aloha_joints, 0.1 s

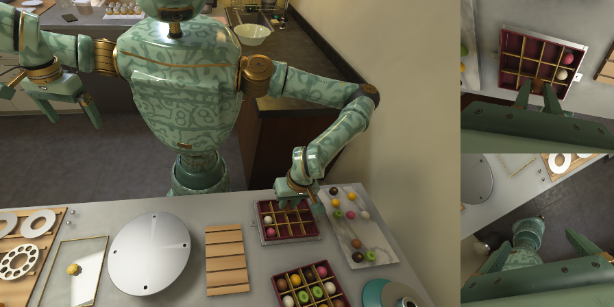R joints 136 52 -93 127 -97 119 -144, 343 -200 284, 0 1 -100, 0 -100 -1, 110. L joints 78 87 -77 126 -127 101 23, 363 393 66, 0 0 -100, 27 -96 0, 26. Torso joints 287. Base. Camera 707 243 659, -66 -7 -75, -16 99 4
[1.367, 1.518, -1.342, 2.205, -2.220, 1.771, 0.410, 0.24, 2.377, 0.915, -1.631, 2.217, -1.689, 2.079, -2.521, 1.00, 0.287, 0.000, 0.000, 0.000]

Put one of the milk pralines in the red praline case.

[1.470, 1.427, -1.464, 2.281, -2.250, 1.778, 0.574, 0.22, 2.374, 0.915, -1.632, 2.218, -1.690, 2.075, -2.519, 1.00, 0.288, 0.000, 0.000, 0.000]
